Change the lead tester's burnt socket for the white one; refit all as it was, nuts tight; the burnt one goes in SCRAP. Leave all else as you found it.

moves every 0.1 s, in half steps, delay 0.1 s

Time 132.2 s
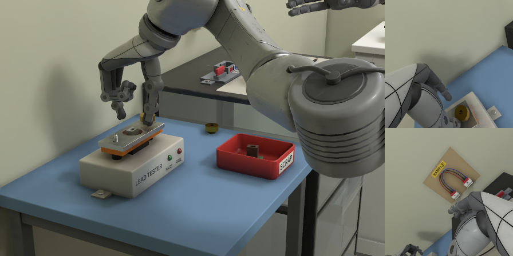C521 R564561575433511426428514568104t509490633i525612635m507613635r489613631e686608582 L480595498500600500588500452016t515472634i517426636m507453580r489457571e544567410

L556496482t501497499e504514467
L538498497t500503501e502506490
L524500517t499505501e500498513
L528500526t499505501i502512499e500500522
L533498526i503515498
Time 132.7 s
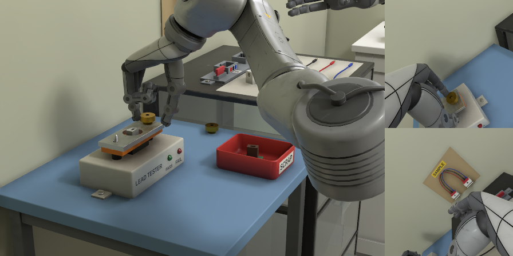C521 R564561575433511426428514568104t509490633i525612635m507613635r489613631e686608582 L487595498499600500588501453022t515472634i514414636m507453580r489457571e544569407

L508498530i504520498
L474496524500498500500i503523497
L463496502500486500500i501514497
L471500481500466500500i499498500
L485500478500436500500i499493502
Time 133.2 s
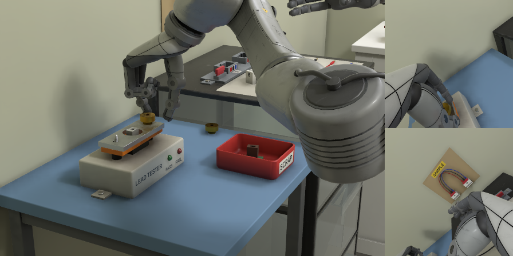C521 R565561575433511426428514568104t509490633i525612635m507613635r489613631e686608582 L485595503500600500591500459014t515474634i518434633m507453580r489457571e544568414

L495498485500416500500i498492502
L503496496501438502500i499495501
L504496500499474503500i499498500
L501498497
hold
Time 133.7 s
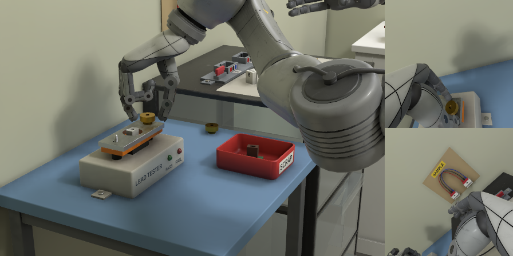C521 R564561575433511426428514568104t509490633i525612635m507613635r489613631e686608582 L484595501500600500600500502019t515474634i516425636m507453580r489457571e546569422

L501498497500500500500t500497500i500502500
L502498499500496500500t501494500i500505500
L502500499500494500500t501494500i500505500
L501500497500494500500t501495500i500506500
Lt500499500i500503500
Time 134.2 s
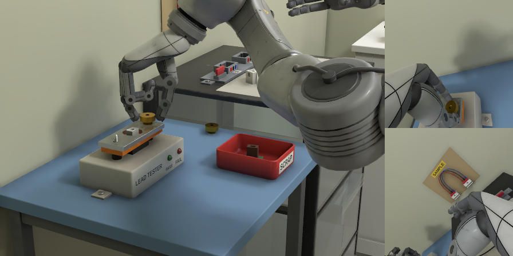C521 R564561575433511426428514568104t509490633i525612635m507613635r489613631e686608582 L484595501500600500600500505012t515469635i516429636m507453580r489457571e546569424

Lt501488497i502512497m500500499r500500499
L501500497t502476492i504523492m500500497r500500497
Lt504467486i506531486m500500496
L501498497500504500500t503468487r500500497
L500498496500522500500t504468487i506531487m500500497r500500497
L500498496500542500500t504468487m500500497r500500497e492496461
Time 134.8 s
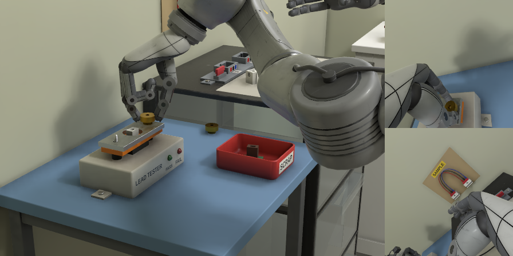C521 R564561575433511426428514568104t509490633i525612635m507613635r489613631e686608582 L484595501500600500600500500008t516467634i516432635m507453576r489456567e546569422

L502498495500552500500t504468487m500500497r500500497
L499498494500556500500t504468487m500500497r500499497
L499498494502556499500t504468487m500500497r500499497
L500498496502552499500t504468487m500500497r500499497
L499498498502534499500t504468487m500500497
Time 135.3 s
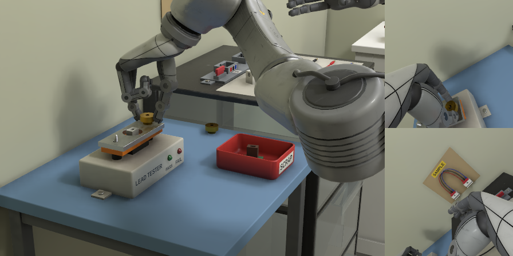C521 R564561575433511426428514568104t509490633i525612635m507613635r489613631e686608582 L484595501500600500589500455008t516467634i516432635m507453571r489455562e544568411

Lt504468487m500499497r500499498
Lt504468487
L501498497500502500500t504468487r500498499
L501498497500506500500t504468487
L499500498500528500500t504468487
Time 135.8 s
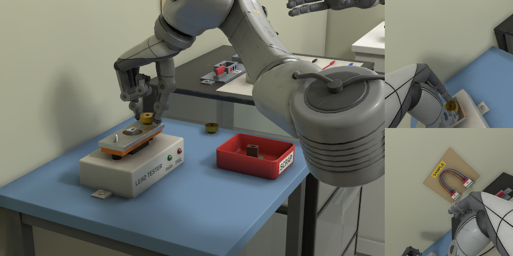C521 R564561575433511426428514568104t509490633i525612635m507613635r489613631e686608582 L484595501500600500586500450009t516467634i516432635m507452568r489454560e544567410

L501498497500546500500t503468487
L500498496500536500500t504468487
Lt503468486i506531486
L499498498502504499500t503468487
Lt503468487
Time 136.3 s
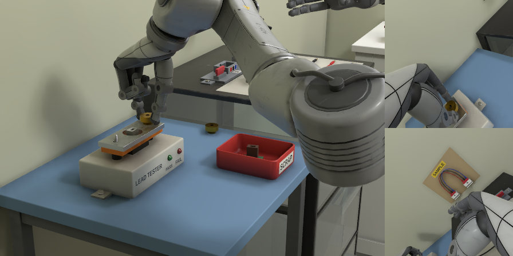C521 R564561575433511426428514568104t509490633i525612635m507613635r489613631e686608582 L484595501500600499573500432009t516467634i516432635m507452568r489453560e544566407

Lt503468487
L499498498500506500500t503468487
L499498498500528500500t503468487
L499498498500546500500t503468487
L499498498500536500500t503468487
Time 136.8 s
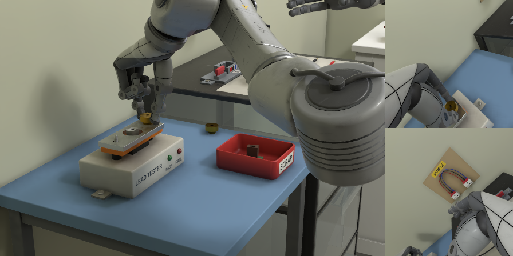C521 R564561575433511426428514568104t509490633i525612635m507613635r489613631e686608582 L484595501500600500565500424009t516467634i516432635m507452568r489453560e543565407

Lt503468487
Lt503468487
Lt503468487
Lt502475491i504524491
L501500497500504500500t500491498i501508498
Lt500501500i500499500
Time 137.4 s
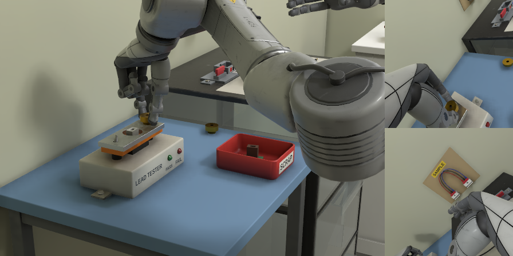C521 R564561575433511426428514568104t509490633i525612635m507613635r489613631e686608582 L484595501500600500556500417009t516467634i516432635m507452568r489453560e543564406

hold
L501496497
L501484497t500500499i500499500
L503472501500498500500t500502500i500498500e495480504
L511470513503490501500t499506500i500493500m500500502r500501503
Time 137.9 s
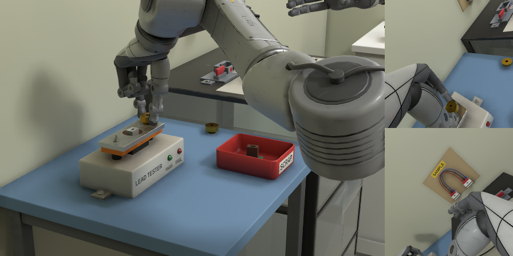C521 R564561575433511426428514568104t509490633i525612635m507613635r489613631e686608582 L483594501500600499555500417013t515470634i516429636m507452568r489453560e542562406

L524476526501482502500t498509500i500491500m500500505r500503506
L543492550500476500500t498510500i500489500m499500506r500503507
L556506573500474500500i500494500m499500507r500502507
L564522584500474500500m499500506
L566528584500476500500t500501500m500501505r500500503
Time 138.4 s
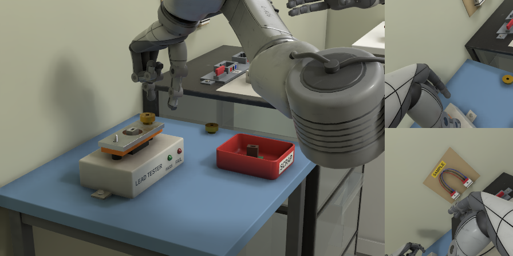C521 R564561575433511426428514568104t509490633i525612635m507613635r489613631e686608582 L493592513500600500570500428030t513481634i516418636m507452576r489457569e544564417

L564534580500478500500m500500502r500500502
L562540576501478502500m500500502
L557546570501478502500
L548548561500476500500e531522567
L533540540500480500500e524514548
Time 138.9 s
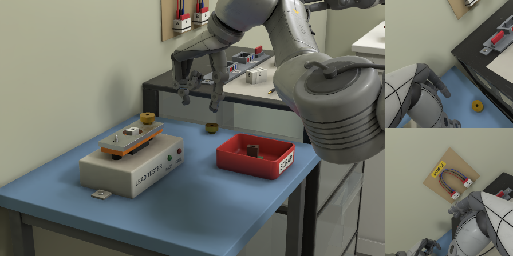C521 R564561575433511426428514568104t509490633i525612635m507613635r489613631e686608582 L508602533500600500583500444030t513481634i516417636m506453580r489457571e551571436

L518528518501486502500
L506512504501492502500
hold
hold
hold
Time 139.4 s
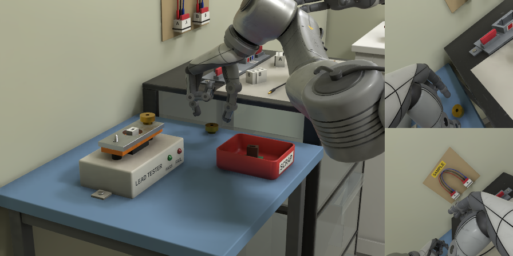C521 R564561575433511426428514568104t509490633i525612635m507613635r489613631e686608582 L511607538500600500588500452030t513481634i516417636m506453580r489457571e553573439

L501512497t501496500i500504500
L500526500t501493500i500508500
L500530500t502490500i500510500
L500524500502500499500t502489500i500511500
L501514497t502489500i500508500
Lt500496500i500506500
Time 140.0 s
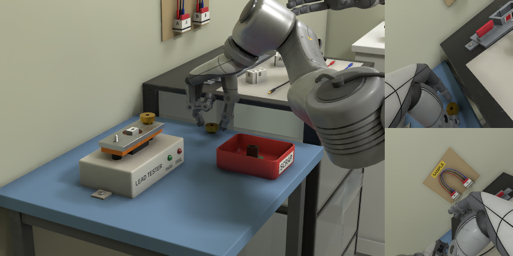C521 R564561575433511426428514568104t509490633i525612635m507613635r489613631e686608582 L511614538500600500588500452012t515469634i516429636m506453580r489457571e554576439

Lt500500499i500504499
Lt500495498i501510497m500500499r500500498
Lt501489497i502514496m500500496r500500497
Lt501485496i502513496r500500497
Lt501485496i502513496m500500497r500500497
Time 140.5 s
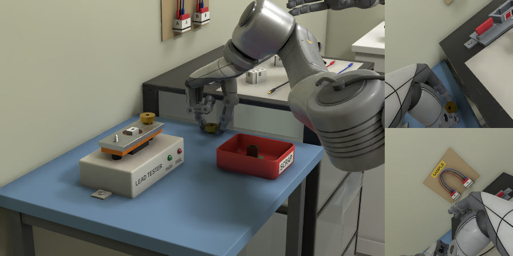C521 R564561575433511426428514568104t509490633i525612635m507613635r489613631e686608582 L511614538500600500588500452010t515469634i517433635m507452577r489457569e554576439

Lt501484496m500500497r500500497
L501496497t501485496i502513496m500500497r500500497
L501492497t501485496m500500497r500500497
L500482496t501485496m500500497r500499497
L494462487500492500500t501485496m500500497r500499497
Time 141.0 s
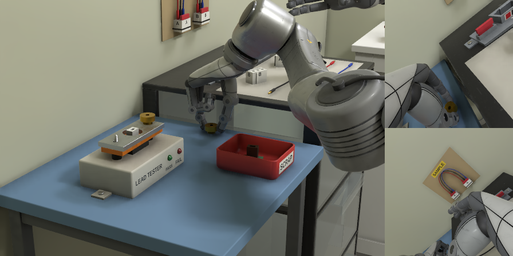C521 R564561575433511426428514568104t509490633i525612635m507613635r489613631e686608582 L511613538500600500588500452010t515468634i517433635m507452573r489456564e554576439

L485444474500482500500t501485496m500500497r500499497
L473434453500478500500t501485496m500500497r500499498
L459432435500478500500t501485496m500499497e477470471
L450438420500478500500t501485496r500498499e473470460
L447446415500480500500t501485496e475474454
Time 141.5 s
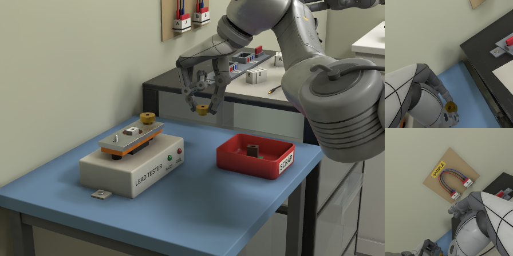C521 R564561575433511426428514568104t509490633i525612635m507613635r489613631e686608582 L504599528500600501594500467010t515468634i517433635m507452568r489455561e549570433

L446454413500480500500t501485496
L444456414500482500500t501485496
L443462412498482501500t501485496
L442468410498482501500t501485496
L441476407500480500500t501485496
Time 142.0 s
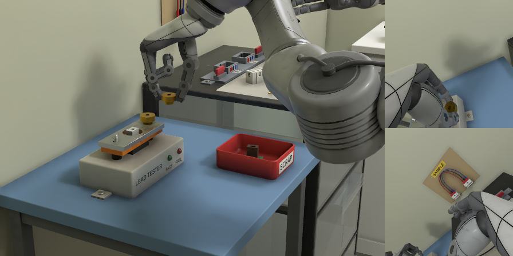C521 R564561575433511426428514568104t509490633i525612635m507613635r489613631e686608582 L487587503500600500599500485011t515468634i517433635m507451568r489453560e545566420

L441484407500480500500t501485496e489484454
L442496408500476500500t501485496
L448508416500474500500t502485496
L463522438500476500500t502485496
L479530466498480501500t502485496
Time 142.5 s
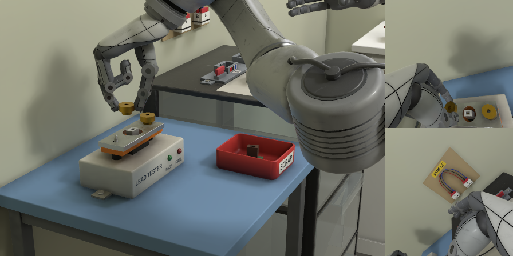C521 R564561575433511426428514568104t509490633i525612635m507613635r489613631e686608582 L473588482500600501600500506010t515468634i517433635m507451568r489453560e543565410

L493524486498488501500t502485496
L500512496t502485496
Lt502485496
Lt502485496
L502498499t502485496
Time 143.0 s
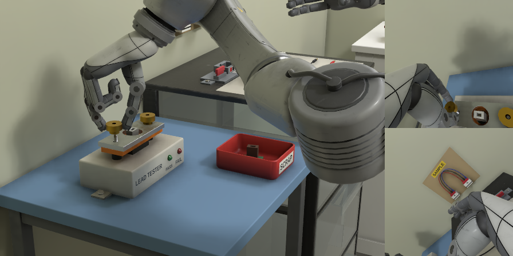C521 R564561575433511426428514568104t509490633i525612635m507613635r489613631e686608582 L472592480500600500599500511010t515468634i517433635m507451568r489453560e544566410

Lt502485496
Lt502485496
Lt502485496
L504502498t502485496
L504506498t502485496
L504512498t502485496
L502512499t502485496
L502510499500518500500t502485496
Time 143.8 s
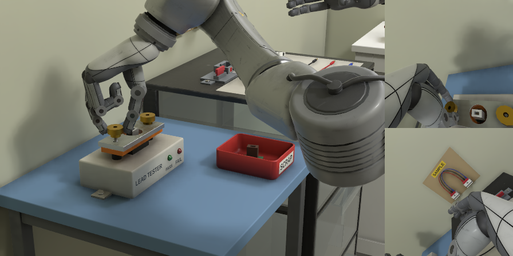C521 R564561575433511426428514568104t509490633i525612635m507613635r489613631e686608582 L472594481500600500600500510010t515468634i517433635m507451568r489453560e544568410

L501504497500550500500t502485496
L502500495500574500500t502486496e497492439
L500500496502584499500
L500500496502568499500
L500498496503536501500
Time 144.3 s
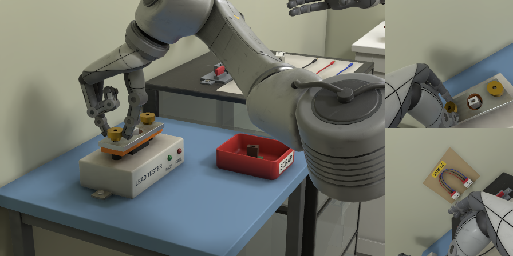C521 R565561575433511426428514568104t509490633i525612635m507613635r489613631e686608582 L473595481500600500589500454011t515469634i517433635m507451568r489453560e544566398

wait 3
Lt501493498i501506498
Lt500501500i500501500
Li500499500
L500500496
L497500486t500500499i500499500
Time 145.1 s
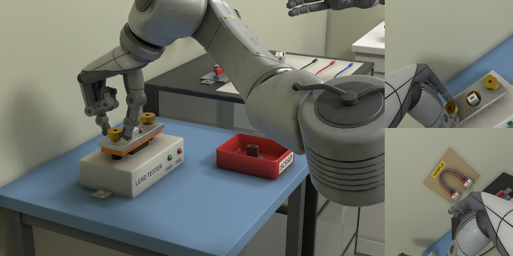C521 R564561575433511426428514568104t509490633i525612635m507613635r489613631e686608582 L472595481500600501588501452014t515471634i517432635m507451568r489453560e544566397

L497498477t500501500i500499500
L514498473t500504500i500496500
L533498477t500503500i500495499
L533498495i500498499
L526498516i501506499
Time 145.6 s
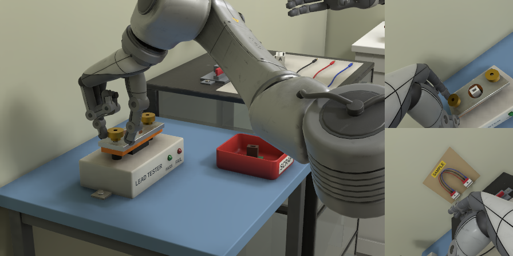C521 R564561575433511426428514568104t509490633i525612635m507613635r489613631e686608582 L475595476499600501588501452024t515474634i516417636m507451568r489453560e545568391

L527498527i502513498
L531498527499502498500i503517498
L508498521i503521497
L475496517i502521497
L452496517i501513498
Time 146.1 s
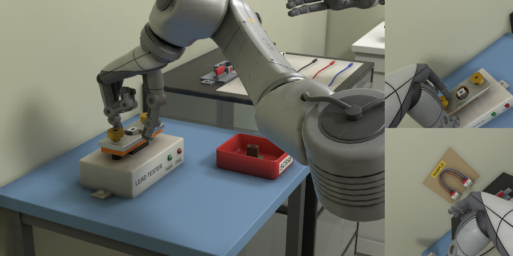C521 R565561575433511426428514568104t509490633i525612635m507613635r489613631e686608582 L478595482500600500588500452018t515474634i517428634m507451568r489453560e544568397

L449498514i501506499
L463498498i499495501m500500502r500501502
L480498481i498490502m500501505r500502505
L476498469t501492500
L471500472t502489499i499495501m500501503
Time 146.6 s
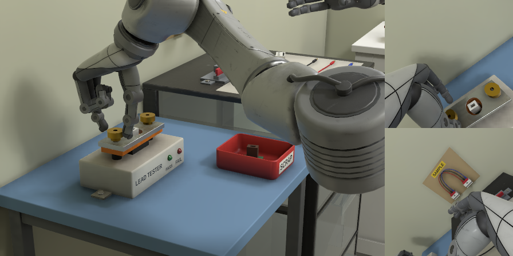C521 R565560575433511426428514568104t509490633i525612635m507613635r489613631e686608582 L469594481501600500588500452026t513482635i517428635m507452572r489455564e543565400

L496498478t502487499e499494485
L531498481t502487499
L552496479t502490499
L554496482t500499500i500499500m500500501
L538496499t499504500m500501503r500501503
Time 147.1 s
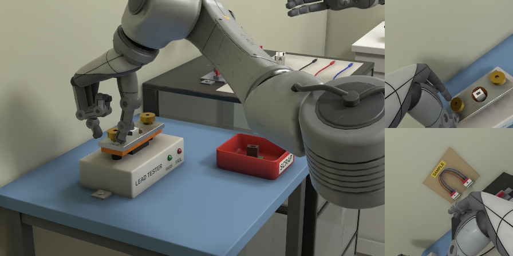C521 R564561575433511426428514568104t509490633i525612635m507613635r489613631e686608582 L475594476499600500588501452015t516468634i515421636m507453573r489455565e545567392

L525500519m500500504
L527500527t499504500i502511499m500500503
L531498527i503515499
L509498522i504519498
L475498517i503520498
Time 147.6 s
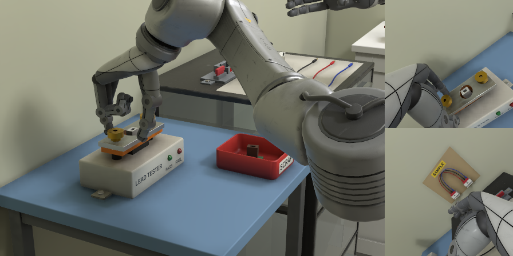C521 R565561575433511426428514568104t509490633i525612635m507613635r489613631e686608582 L479594482500600500588500452019t515473634i517424635m507453577r489456568e545568395

L450498516i501511498
L449500514
L465498497i499495501m500500501r500500501
L481498480i498492502m500500502r500500502
L476498469t501492500i498492502
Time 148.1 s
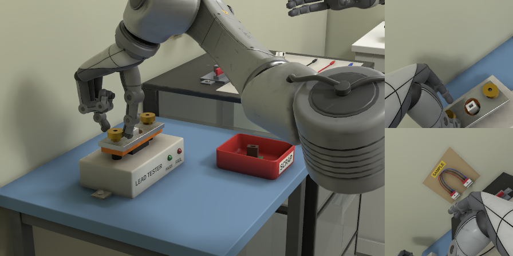C521 R565561575433511426428514568104t509490633i525612635m507613635r489613631e686608582 L470594484501600500588499452023t513481635i518432634m507453577r489456569e543565401

L471500472t502489499
L496498478t502487499i500498500
L531498481t502487498e505508464
L552496479t502490499
L556496482t501497500
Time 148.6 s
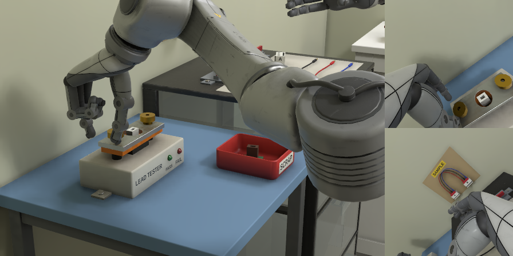C521 R564561575433511426428514568104t509490633i525612635m507613635r489613631e686608582 L471595478500600500588500452015t515470634i517425636m507453579r489456570e544566394

L539498498t500503501m500500501
L525500519t499505501r500500501
L527500527t499505500i502511498
L530498525i503515498
L508498521i503519498
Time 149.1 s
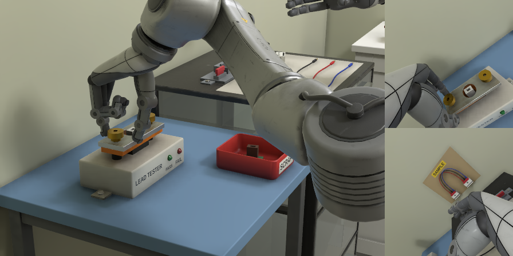C521 R564561575433511426428514568104t509490633i525612635m507613635r489613631e686608582 L478595480500600500588501453024t515473634i515413636m507453580r489456571e545568393

L475498517i502519498
L452500517i501512498
L449500514i500505499
L465498497i499495501
L479496479i498492502
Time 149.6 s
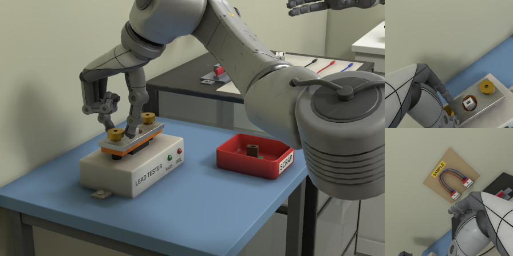C521 R564561575433511426428514568104t509490633i525612635m507613635r489613631e686608582 L471595484501600500588499452021t513480635i517433634m507453580r489456571e543565401

L475498468t501492499i499492501
L472498471t502489499
L498498479t502487499i500498500
L527498482t502487499
L531496487t502490499
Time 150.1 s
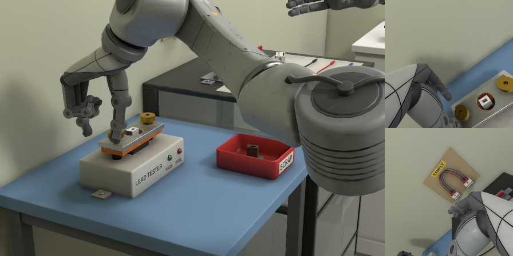C521 R564561575433511426428514568104t509490633i525612635m507613635r489613631e686608582 L468595478500600500588500452019t515474634i517425635m507453580r489456571e544566396

Lt501496499
Lt500503500
Lt499506501
hold
hold
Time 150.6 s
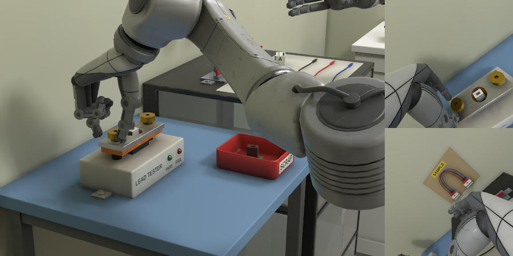C521 R564561575433511426428514568104t509490633i525612635m507613635r489613631e686608582 L471595478500600500588500452017t515472634i516425635m507453580r489456571e544566395

L524498490m500500501e503500483
L542500486
L537500498
L524500517
L527500527i502512499
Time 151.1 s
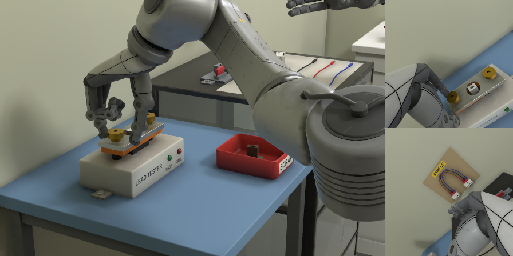C521 R564561575433511426428514568104t509490633i525612635m507613635r489613631e686608582 L476594477499600501588501453024t515473634i514414636m507453580r489456571e545567392

L530500525i503515499
L508500521i503519498
L475500517i502519498
L452500517i501512498
L449500514
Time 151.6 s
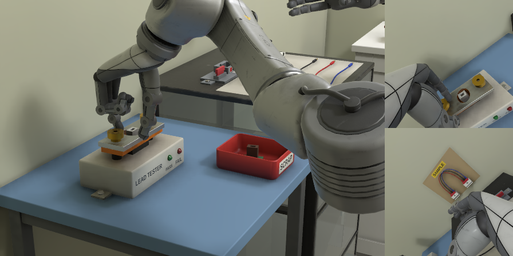C521 R565560575433511426428514568104t509490633i525612635m507613635r489613631e686608582 L474595483500600500588500452015t515474634i518433634m507453581r489456571e544566399

L463498498i499495501
L479496479i498492501
L475498468t502492499i499492501
L472500471t502488498
L498500479t503487498
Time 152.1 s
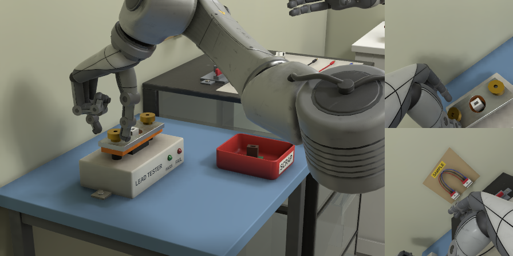C521 R565560575433511426428514568104t509490633i525612635m507613635r489613631e686608582 L468595480500600500588500452026t513482635i516426635m507453581r489456571e543564400

L531498482t502487498
L552496479t502491498
L553496481t501497500
L537498498t499503501
L525500519t499505501
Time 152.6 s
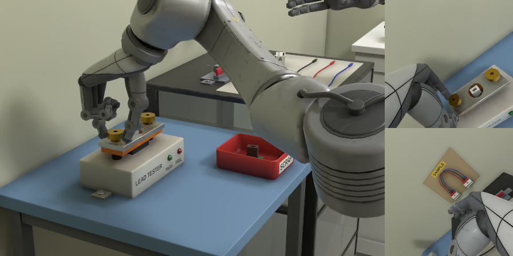C521 R564560575433511426428514568104t509490633i525612635m507613635r489613631e686608582 L476594476499600500588501452018t515469633i515416636m507453581r489456571e545568391

L527500527i501511499e496498515
L531500527i502515499
L508500521t500502500i503519498
L475498517i503519498
L452498515i502512498
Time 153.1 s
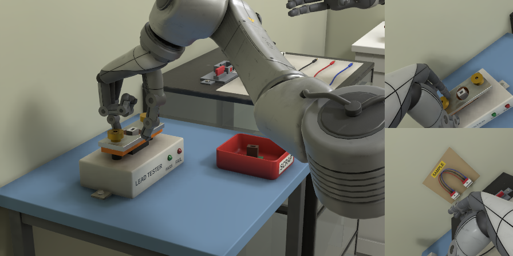C521 R565560575433511426428514568104t509490633i525612635m507613635r489613631e686608582 L478595482500600500588500452017t515473634i517426635m507453581r489456571e544567396

L449498514
L466500499i499495501
L480498481t500498500i498492501
L475500468t501492500
L472500469t502489499i499496500
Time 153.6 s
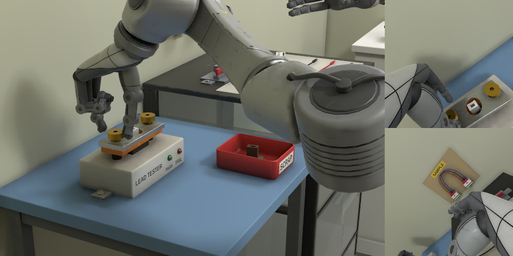C521 R565560575433511426428514568104t509490633i525612635m507613635r489613631e686608582 L469595481500600500588500452027t513483635i516427635m507453581r489456571e543564400

L497500477t502486499
L531498481t502487498
L552496479t502490499
L554496482t500497500
L538498499t499504501
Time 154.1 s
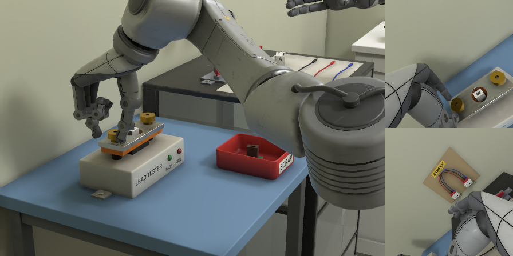C521 R564560575433511426428514568104t509490633i525612635m507613635r489613631e686608582 L475594476499600500588501452015t516467633i515420636m507453581r489456571e545567392

L522500518t499506501i501505500
L527500527i502511499
L530500525i503515499
L508500521i503519499
L475500517i502519498
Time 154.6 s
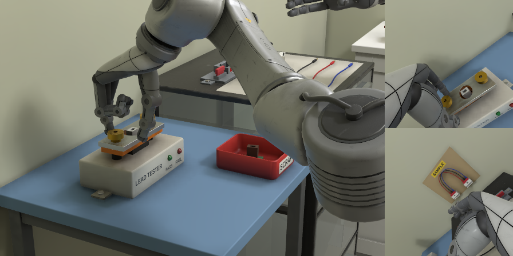C521 R565561575433511426428514568104t509490633i525612635m507613635r489613631e686608582 L479595482500600500588500452019t515473634i517423636m507453581r489456571e545568395

L452498517i501512498e490476543
L449500514
L463498498i499495501
L480498478i499492501
L475500468t502492499i499492501
